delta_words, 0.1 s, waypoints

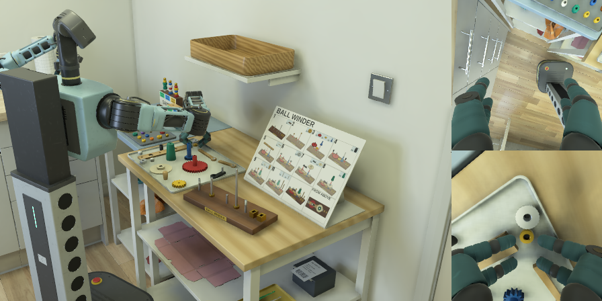R -131 817 1915, 0 100 0, 100 0 7, 26, tips 19 -21 109, 19 21 109, -19 21 109, -19 -21 109. L -676 574 1992, 0 100 0, 81 0 -58, 112, tips 19 66 131, 19 -66 131, -19 -66 131, -19 66 131. Base. Camera 1620, 0 40 92, 100 0 0

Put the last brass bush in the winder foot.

R down 4 tipaway 0 close 11t500505500i500495500m500495500r500505500 L right 0 tipaway 0 B500500500
